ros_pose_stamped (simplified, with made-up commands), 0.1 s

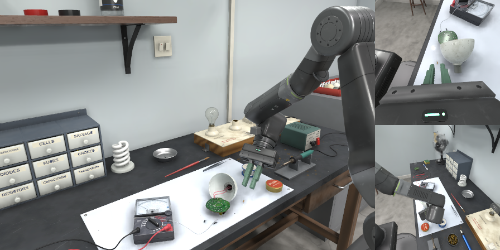R 96 -385 46, 68 21 -70, 30 -95 0, 14. Camera 663 102 500, -54 -77 -33, -81 58 -3
pose: {position: {x: 0.0959, y: -0.3847, z: 0.0464}, orientation: {x: -0.912, y: -0.140, z: -0.381, w: 0.056}}
gripper: {position: 0.0144}

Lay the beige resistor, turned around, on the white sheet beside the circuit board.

pose: {position: {x: 0.1030, y: -0.3819, z: 0.0396}, orientation: {x: -0.912, y: -0.140, z: -0.381, w: 0.057}}
